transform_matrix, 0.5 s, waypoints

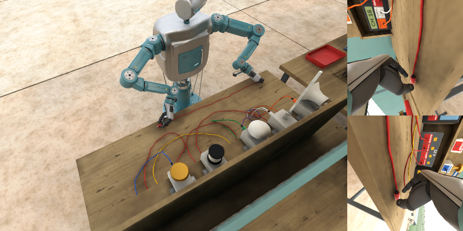R 467 -414 26, -4 -79 -62, 100 -5 0, 13, tips 15 27 125, 15 67 126, 6 43 74. L 494 386 27, 2 79 -61, -100 2 0, 13, tips 15 -27 124, 15 -66 126, 6 -43 74. Base. Camera 1093 -578 995, -54 22 -81, 47 88 -7
right matrix: 0.029 0.999 -0.035 0.467 0.615 -0.045 -0.787 -0.414 -0.788 0.001 -0.615 0.026; gripper: 0.013; thumb: 0.015 0.027 0.125; index: 0.015 0.067 0.126; middle: 0.006 0.043 0.074
left matrix: -0.011 -1.000 0.017 0.494 -0.614 0.020 0.789 0.386 -0.789 -0.001 -0.614 0.027; gripper: 0.013; thumb: 0.015 -0.027 0.124; index: 0.015 -0.066 0.126; middle: 0.006 -0.043 0.074
base: 0.000 0.000 0.000

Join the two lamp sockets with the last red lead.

right matrix: 0.028 0.999 -0.034 0.467 0.616 -0.044 -0.786 -0.414 -0.787 0.001 -0.617 0.012; index: 0.016 0.067 0.126
left matrix: -0.013 -1.000 0.018 0.494 -0.615 0.022 0.788 0.386 -0.788 -0.001 -0.615 0.012; index: 0.015 -0.067 0.125; middle: 0.006 -0.044 0.073
